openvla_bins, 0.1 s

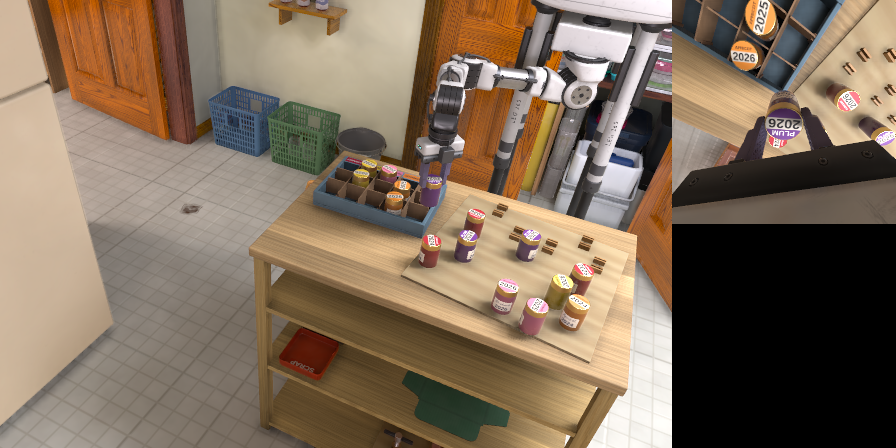R 249 -111 1422, -6 79 60, 94 -16 31, 47. Base. Camera 1783, 6 -79 -60

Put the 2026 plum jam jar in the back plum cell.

123 125 136 128 128 128 87 128 128 128
